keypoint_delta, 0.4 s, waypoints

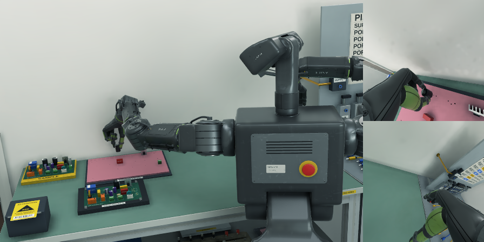R 373 506 1626, 0 100 0, 40 0 92, 96, tips 15 -12 123, 21 106 124, 4 106 125, -13 107 122, -28 104 102. L -321 666 1824, 0 100 -1, 82 -1 -57, 7, tips 15 -32 125, 15 -64 126, 6 -44 69, -10 -41 61, -21 -40 56. Base. Camera 1559, -2 30 95, 100 7 0

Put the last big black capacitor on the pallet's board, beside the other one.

R500500500 L497479420494499504505499495t501493498i501505499m500500500r500500500l500500500 B500500500
